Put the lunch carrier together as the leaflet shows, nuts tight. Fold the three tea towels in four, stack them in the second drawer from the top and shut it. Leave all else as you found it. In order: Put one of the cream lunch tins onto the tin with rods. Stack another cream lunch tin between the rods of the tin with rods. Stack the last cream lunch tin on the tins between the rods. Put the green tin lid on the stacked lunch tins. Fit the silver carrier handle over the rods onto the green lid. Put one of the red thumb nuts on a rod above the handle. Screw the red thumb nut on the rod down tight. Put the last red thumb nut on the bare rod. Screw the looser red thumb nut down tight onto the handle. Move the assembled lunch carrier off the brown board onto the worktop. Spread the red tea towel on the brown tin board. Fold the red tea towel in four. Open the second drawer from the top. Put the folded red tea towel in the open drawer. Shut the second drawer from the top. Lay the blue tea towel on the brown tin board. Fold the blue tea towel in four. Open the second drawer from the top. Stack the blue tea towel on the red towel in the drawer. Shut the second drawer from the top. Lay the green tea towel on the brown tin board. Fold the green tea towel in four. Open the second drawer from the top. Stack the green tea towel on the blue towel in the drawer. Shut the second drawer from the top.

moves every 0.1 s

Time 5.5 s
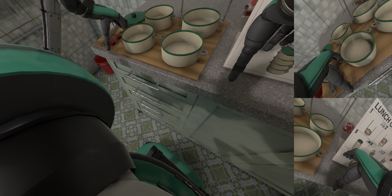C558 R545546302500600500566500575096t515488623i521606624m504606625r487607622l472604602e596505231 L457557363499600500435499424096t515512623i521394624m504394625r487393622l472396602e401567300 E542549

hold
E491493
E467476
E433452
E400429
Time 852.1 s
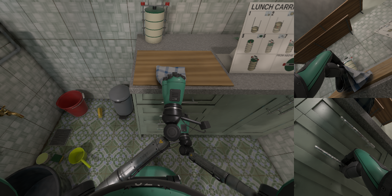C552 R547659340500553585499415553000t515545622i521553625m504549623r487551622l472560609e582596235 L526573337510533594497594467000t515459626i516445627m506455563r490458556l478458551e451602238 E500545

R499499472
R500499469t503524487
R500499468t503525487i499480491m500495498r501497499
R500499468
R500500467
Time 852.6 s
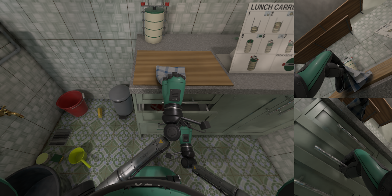C552 R547658324500554584499416554000t516544622i522552626m504548623r488550622l472560609e587594227 L526573337510533594497594467000t515459626i516445627m506455563r490458556l478458551e451602238 E500545

R500500467t502526487m501496498
R500500467
R500500468r500498499e503495482
R500500468t502526486e503495482
R500499468e503494484
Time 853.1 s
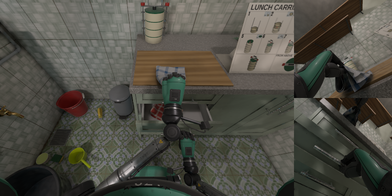C552 R547659308500553585499415553000t516545622i523552626m504547623r488550622l473560609e589591218 L526573337510533594497594467000t515459626i516445627m506455563r490458556l478458551e451602238 E500545

R500499467
R501500467
R501500468
R500499468i496480491
R501499468
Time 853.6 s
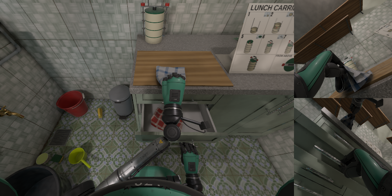C552 R547659292500553585499415553000t516545622i523552626m504547623r488550622l473560609e591588211 L526573337510533594497594467000t515459626i516445627m506455563r490458556l478458551e451602239 E500545

R501500468l500498500
R501500468i496479490
R501499470
R501499474
R501500482
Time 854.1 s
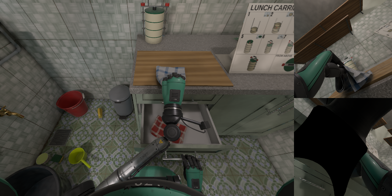C552 R547659277500553584499416553000t516545622i521553626m504547623r488550622l473560609e592586206 L526573337510533594497594467000t515459626i516445627m506455563r490457556l478458551e451602239 E500545

R502500489m500496498l500497499
R502499494
hold
Ri498478490r500499500
Rt502527486
Ri498478489
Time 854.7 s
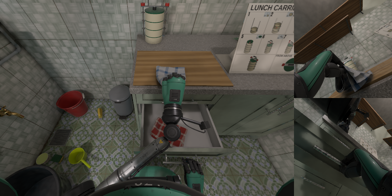C552 R547659274500553585499415553000t515545622i521553626m504547623r487550622l473559609e592585205 L526573337510533594497594467000t515459626i516445627m506455563r490457556l478458551e451602239 E500545

Ri498477489r500498499l501498500 L501497500499501500500
L501493500498502500500e498500505
Rt502527485 L501487500496503501500e496500509
L501481500495505502500e495499512
L501475501493507502500e496498516
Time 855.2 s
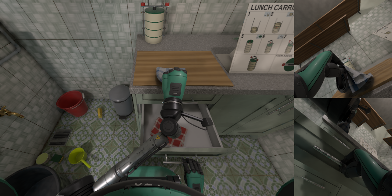C552 R547659274500553585499415553000t516545622i522552626m504547623r487550622l473560610e592585204 L526567337515540591493592461000t515459626i516445627m506455563r490457556l478458551e450602242 E500545

L501471501492509502500e496496522
L503471500491510502500e495494528
L504472498491510502500e495492533
L505476496491509503500e495489535
L507481494492510503500e494487534
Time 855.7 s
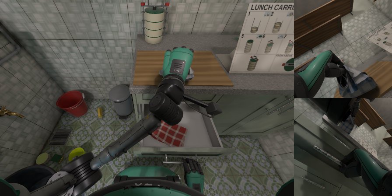C552 R547659274500553585499415553000t516545622i522552626m504547623r487550622l473560610e592585204 L528553337527555579482584448000t515459626i516445627m506455563r490457556l478458551e447598257 E500545

L508486493493511503500e490486531
L507492493494511503500e486486529
L506495492495511504500e482485528
L506498492496512504500e479483526
L506499492496512504500e479482524
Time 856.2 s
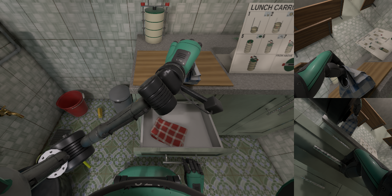C552 R547659274500553585499415553000t516545622i522552626m504547623r487550622l473560610e592585204 L532550333538564567466577446000t515459626i516445627m506455563r490457556l478458551e439590273 E500545

L506501492496512504500e484485519
L507502491496512504500e489489513
L508502490496512504500
L508503490496512504500
L509504489496512504500
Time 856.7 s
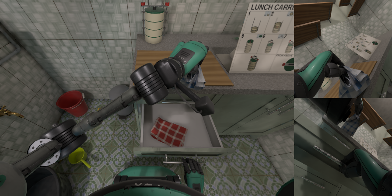C552 R547659273500553585499415553000t516545622i522552626m504547623r487550622l473560610e592585204 L536552328545571554450570449000t515459626i516445627m506455563r490457556l478458551e433584280 E500545

L509506488495511504500
L510507488496511503500
L510508489496512503500
L510509490496512504500
Rt501527485i497477489r500499500l500497499 L509509491496512504500
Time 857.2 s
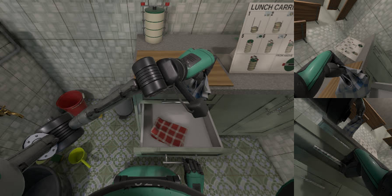C552 R547659273500553585499415553000t516545622i522552626m504547623r487550622l473560610e592585204 L542557321550579536434562457000t515459626i516445626m506455563r490457556l478458551e431580283 E500545

L509510492496512504500
L509511492496512504500
L509513492497512504500
L510515492498512504500
L510516493499512504500
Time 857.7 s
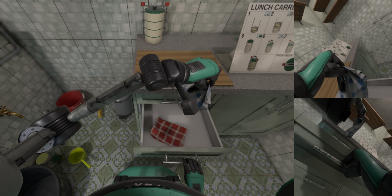C552 R547659273500553585499415553000t515545622i521553626m504547623r487550622l473559609e592585204 L547564317550584521422554470000t515459626i516445626m506455563r490457556l478458551e429575287 E500545

L510518494499512505500
L509519496499511505500
L510522496499512504500
L511525496500512504500
L512527496500512505500
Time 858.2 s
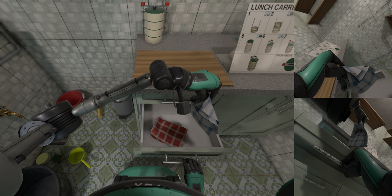C552 R547659273500553585499415553000t515545622i521553626m504547623r487550622l473559609e592585204 L552576314546588509412547487000t515460626i516445626m506455563r490457556l478458551e431572290 E500545

L511527496500512505500
L511526496499511504500
Rt500527485i497476488 L511527496499511504500
L511527496500512505500
L512526496500512505500
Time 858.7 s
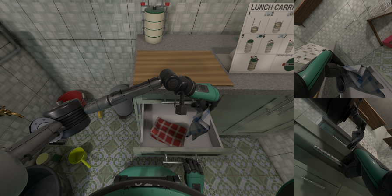C552 R547659274500553585499415553000t515545622i522552626m504547623r487550622l473559609e592585204 L557591312539592498408539507000t515460626i516445626m506455563r490457556l478458551e438571291 E500545

L511524496500511504500
L509521497500509503500
L506516498500507502500
L504510498500504502500
L503505499
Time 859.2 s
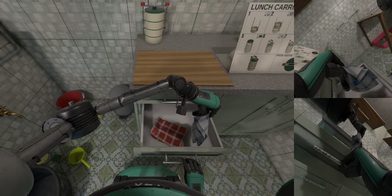C552 R547659273500553585500415553000t515545622i522552626m504547623r487550622l473559609e592585204 L561600310534594493408534519000t515460626i516445626m506455563r490457556l478458551e446572291 E500545

hold
hold
L500499499
hold
hold
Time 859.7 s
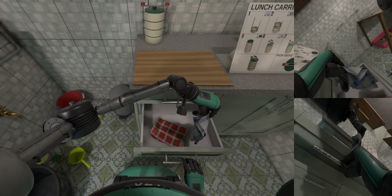C552 R547659274500553585500415553000t515545622i522552626m504547623r487550622l473559609e592585204 L561600310534594493408534519000t515460626i516445626m506455563r490457556l478458551e446572291 E500545

hold
hold
hold
hold
hold
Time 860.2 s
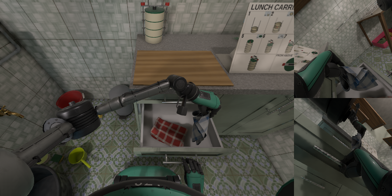C552 R547659274500553585500415553000t515545622i522552626m504547623r487550622l473559609e592585204 L561600310534594493408534519000t515460626i516445626m506455563r490457556l478458551e446572291 E500545

hold
Ri496476487l500498500
hold
hold
hold
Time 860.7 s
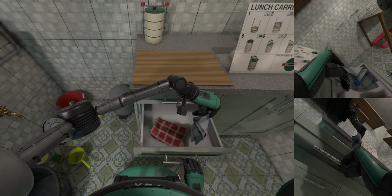C552 R547659273500553584500416553000t515545622i522551625m504547623r487550622l473559610e592585204 L561600310534594493408534519000t515460626i516445626m506455563r490457556l478458551e446572291 E500545

hold
hold
hold
hold
hold
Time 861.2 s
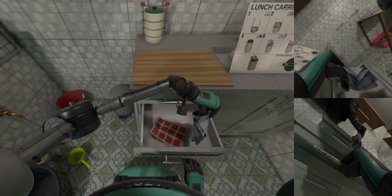C552 R547659274500553585500415553000t515545622i522551625m504547623r487550622l473559610e592585204 L561600310534594493408534519000t515460626i516445626m506455563r490457556l478458551e446572291 E500545

hold
hold
hold
L500502500
L501504500
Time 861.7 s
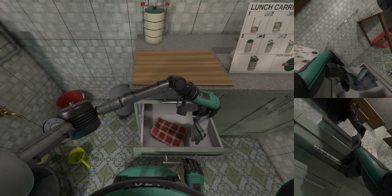C552 R547659274500553585500415553000t515545622i522551625m504547623r487550622l473559610e592585204 L561601310534594493408534519000t515460626i516445626m506455563r490457556l478458551e446572291 E500545

Ri497476488l501497499 L502509500501501500500
L502513500
L502516500501500500500
L502518500501500500500
L499519500502500499500
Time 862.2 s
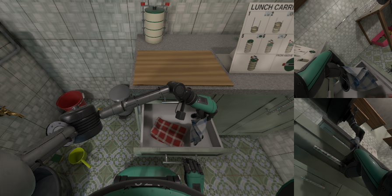C552 R547659273500553585499415553000t515545622i521552626m504547623r487550622l473559610e592585204 L562609310534594494408534520000t515460626i516445626m506455563r490457556l478458551e448574289 E500545

L496519501
L492518502502499500500
L489516502502498500500
L486513502502498499500
L484512502502498500500
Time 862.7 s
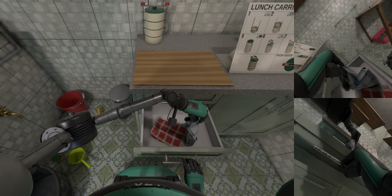C552 R547659273500553585499415553000t515545622i521552626m504547623r487550622l473559610e592585204 L556618312535594498408534519000t515460626i516445626m506455563r490457556l478458551e443579285 E500545

L484511502502497500500
L484511502502497500500e483502496
L484511502502498500500e483502496
L484511502502498500500e484503495
L484511502502498500500
